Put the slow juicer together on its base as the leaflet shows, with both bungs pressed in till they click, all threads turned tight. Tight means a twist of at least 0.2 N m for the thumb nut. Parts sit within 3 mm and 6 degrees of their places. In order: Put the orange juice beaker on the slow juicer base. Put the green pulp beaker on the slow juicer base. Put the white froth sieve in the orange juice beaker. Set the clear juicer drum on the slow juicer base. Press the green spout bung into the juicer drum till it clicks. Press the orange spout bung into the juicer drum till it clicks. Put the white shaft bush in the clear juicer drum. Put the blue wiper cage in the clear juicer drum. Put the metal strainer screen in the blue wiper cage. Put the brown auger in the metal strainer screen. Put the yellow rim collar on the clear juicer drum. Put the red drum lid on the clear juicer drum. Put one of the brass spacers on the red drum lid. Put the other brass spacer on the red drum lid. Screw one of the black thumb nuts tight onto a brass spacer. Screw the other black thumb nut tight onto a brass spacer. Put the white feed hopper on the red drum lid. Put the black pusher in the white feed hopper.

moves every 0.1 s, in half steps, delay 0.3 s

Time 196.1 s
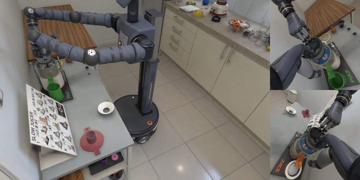C544 R342662522500600500535500406055t515512625i523581625m507582625r490540566l479539559e388636591 L360662487500600501555501417054t515488625i523418626m507418625r490460566l479461559e446633451

R493562509 L502560488
R494566511 L504564488
R496562510 L504560488
R496552510 L504552488e504522490
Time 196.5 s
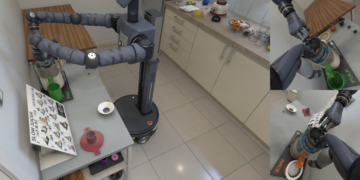C544 R342671521500600500535500406055t515512625i524581626m506582625r490540566l479539559e388641592 L360671487499600500555501417054t515488625i524419626m506418625r490460566l479461559e446639449

R496540510 L504540488
R496530510501502502500 L504530488
R494522511i499494499 L504520488
L502510488
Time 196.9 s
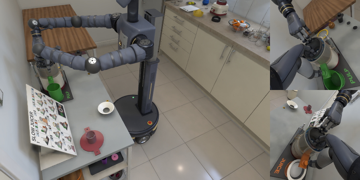C544 R342683521500600499535500406055t515512625i524581626m506582625r490540566l479539559e389647594 L360682486499600500555501417054t515488625i524419625m506418625r490460566l479461559e447645448

Li500507499
Ri500494499
Rm499487498
R496502510 L502500490
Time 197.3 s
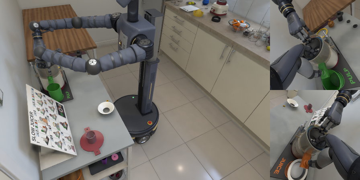C544 R342685521499600499535499406055t515512625i523581625m506582625r490540566l479539559e389648594 L360685486499600500555501417054t515488625i524419625m506418625r490460566l479461559e447647448

R497500508 L501500493i499507499
R500498504 L499500498m499511498
R501498502i500495500m499487497 L499500503
R499500503m499489497 L497500503
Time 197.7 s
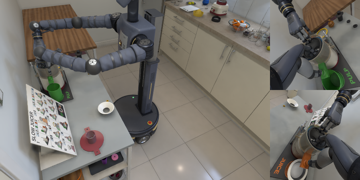C544 R342685521499600499535499406055t515512625i524581625m506582625r490540566l479539559e389648594 L360685486499600500555501417054t515488625i524419625m506419625r490460566l479461559e447647448

R499500503500502500500 L498498501498500501500i500504500m500508498
Ri500499500m499492498 L501498497i500502501m500506499
Ri500501501m499494499
Ri500502501m500495499 Li501500500m500504499
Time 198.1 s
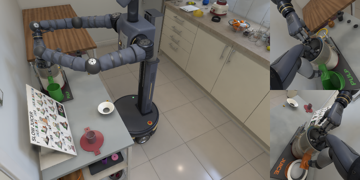C544 R343685521499600499534500406050t515512625i523577625m506577625r490540566l479539559e389648594 L359685488499600500555500417050t515488625i523423625m506422625r490460566l479461559e447646449

Ri500503500m500496499 Li501500500m500503499
R499500503i500503500m501496499 Li500499500
R500500500m500497499 Li500499500m500502499
R501498497m500498499 Li500499500
R503498497 L500498500i500498500m500501500
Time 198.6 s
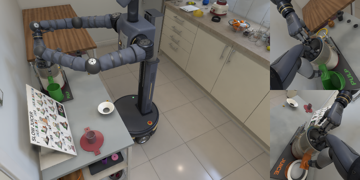C544 R343685521499600499534500406052t515512625i523580626m505578625r490540566l479539559e389648594 L359685488499600499555500417051t515488625i524421625m506422625r490460566l479461559e447646449

R504498494m500499500 L499498503
R504498494m501500500 L499496507
R505484496m501503501 L498484505i500499500m500499500
R502466499m501504501 L499466503m500497501
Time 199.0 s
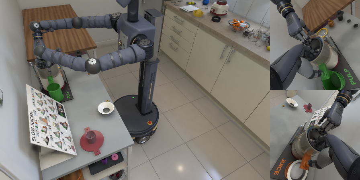C544 R343685520499600500534500406052t515512625i524581626m506577624r490540566l479539559e389648594 L359685488499600499556500417052t515488625i524420625m506421625r490460566l479461559e447646449

R501450502500508500500m500504501e499474509 L502446499500494500500m500496501
R503442507500516500500e500472522 L507430495500486500500
R502444525500526500500e503478540 L516424481500476500500m500499500e520458464
R502452540500534500500e509484559 L527426465500470500500
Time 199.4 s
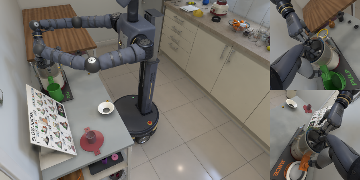C544 R343680519499600499533500406054t515512625i524581626m507580625r490540566l479539559e389645594 L359680488499600499556500417053t515488625i524419625m506420625r490460566l479461559e446643450

R504468550500536500500e514486570 L540440449500466500500
R504486557500536500500 L549462436500464500500
R501498556500538500500 L550480432502464499500
R502508553499538498500 L551494434502464499500
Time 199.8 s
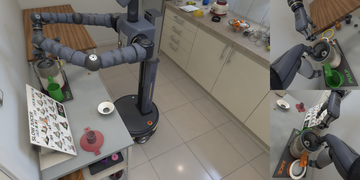C544 R343669526499600500512500401054t515512625i524581626m506581626r490540566l479539559e391641606 L363664483499600499571500429054t515488625i524418625m506418626r490460566l479461559e453635438

R503514549499536498500 L549504436502462499500
R502518547500536500500 L547510440499462498500
R503522544500536500500 L545516442499464498500e557498455
R505524543500536500500 L544520445500464500500e555496460
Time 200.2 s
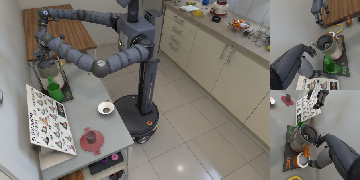C544 R344669538499600500484500401054t515512625i524581626m506581626r490540566l479539559e396642621 L374661469499600499588501452054t515488625i524418625m506418626r490460566l479461559e466635423

R504526542500538500500 L543522446500462500500
R503526538500538500500 L541524448502462499500
R502526536500536500500 L540526451502462499500
R504530535500536500500 L540530451499464498500
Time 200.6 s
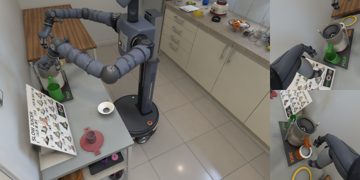C544 R345674548499600500457500410054t515512625i524581626m506581626r490540566l479539559e402643632 L384665456499600499598501478054t515488625i524418625m506418626r490460566l479461559e479635414

R504530535499538498500 L539530454499464498500
R504530535501538497500 L538532456500462500500
R503530533502536499500 L538534456500462500500
R505530533500536500500 L537536454499464498500
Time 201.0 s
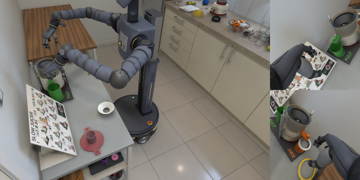C544 R345680556499600500433499425054t515512625i524581626m506581626r490540566l479539559e407644639 L393671445500600499600500507054t515488625i524418625m506418626r490460566l479461559e489637409

R506532534500538500500e519496520 L537536454499464498500
R506532534500538500500 L537536459500462500500
R507532532500536500500 L539536458500462500500
R507534534500536500500 L538538456500464500500
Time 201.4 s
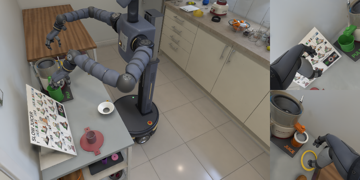C544 R346687563500600500415500447054t515512625i524581626m506581626r490540566l479539559e412644644 L402678435500600500594500534054t515488625i524418625m506418626r490460566l479461559e497640406

R506532536500538500500 L537538454500464500500
R508534536500538500500 L538538456500462500500e526508496
R509536537502538499500 L540538455500462500500e526508496
R510536539502536499500 L540540455499464498500e526510496
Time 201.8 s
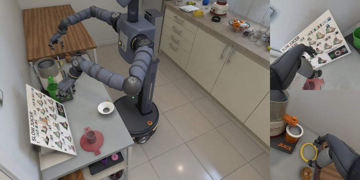C544 R347694571500600500404500473054t515512625i524581626m506581626r490540566l479539559e415645646 L410686426500600500580500560054t515488625i524418625m506418626r490460566l479461559e504643404

R510538541500536500500 L541542453499464498500e524512496
R512536545500536500500 L542540450500462500500e523506497
R514538549499536498500 L545542447500462500500e527512497
R511534547500534500500 L545540447500464500500e530514499
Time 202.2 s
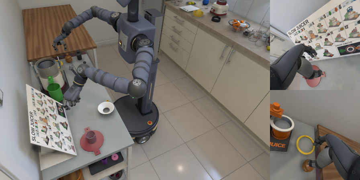C544 R349702579500600500400500501054t515512625i524581626m506581626r490540566l479539559e417645648 L419695416500600500560500580054t515488625i524418625m506418626r490460566l479461559e510645404

R510530541500526500500 L550544443500464500500e528510499
R507520532500516500500 L553548439500462500500
R503510518502508499500 L553548439500464500500
L551544440499468498500
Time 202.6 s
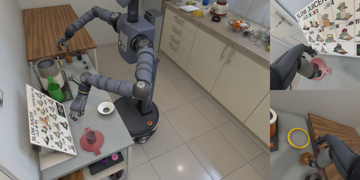C544 R352710589500600500404500527054t515512625i524581626m506581626r490540566l479539559e419646650 L429704404500600500536500593054t515488625i524418625m506418626r490460566l479461559e516648403

L541534453500476500500
L529522466500484500500
L517510482
hold
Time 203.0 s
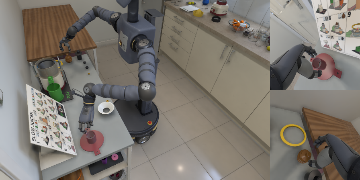C544 R352712593501600500405500532054t515512625i524581626m506581626r490540566l479539559e420646651 L440714391500600500510500599054t515488625i524418625m506418626r490460566l479461559e522650403

L500500500
hold
hold
hold
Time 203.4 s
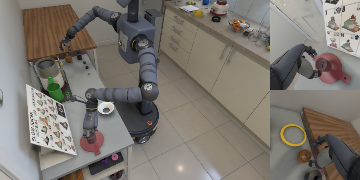C544 R352712593501600500405500532054t515512625i524581626m506581626r490540566l479539559e420646651 L443716388500600500506500600054t515488625i524418625m506418626r490460566l479461559e524650403

R503522501t500505500i500493500m500495500
R504544500498500501500i500490500
R504550500t500505500i500495500m500495500
R503542501t500504500i500495500m500495500
R500526500t500504500m500495500
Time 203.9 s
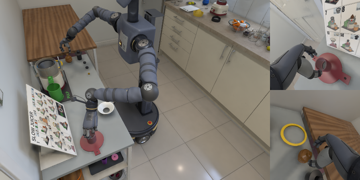C544 R353717593500600500405500532047t515515625i524576626m506578626r490540566l479539559e419647650 L443716388500600500506500600054t515488625i524418625m506418626r490460566l479461559e524650403

Rt500504500
Rt500503499i500498499
Rt500508499i500496499m500496499r500500499l500501499
Rt500504500i500495500m500495500r500500501l500500501
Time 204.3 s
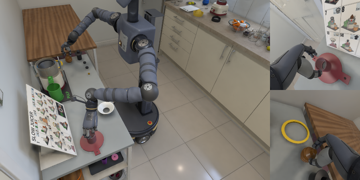C544 R353723593500600500405500532036t515520625i524571626m506572625r490540566l479539559e419649650 L443716388500600500506500600054t515488625i524418625m506418626r490460566l479461559e524650403

Rt500504500m500495500l500500501
Rt500503500i500496500m500496500r500500501l500500501
Rt500504500i500495500m500495500
Ri500495500m500495500
Rt500504500i500495500m500495500
